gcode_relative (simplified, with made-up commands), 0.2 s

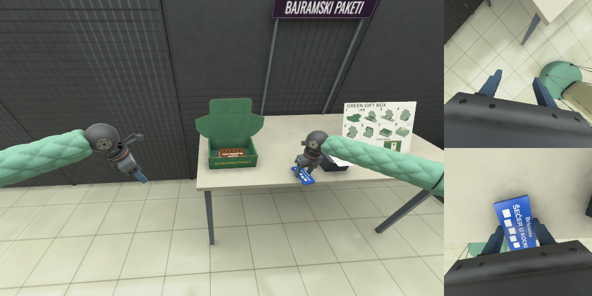R 689 -460 15, 0 0 -100, 17 -99 0, 59. L 616 282 151, 15 -22 -97, -83 -56 0, 65. Base. Camera 146 -7 643, 78 -6 -62, -7 -100 0

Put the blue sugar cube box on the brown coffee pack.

T1 G91 G1 X1.4 Y0.9 Z21.8 A0.1 B0.1 C0.3 S54.3
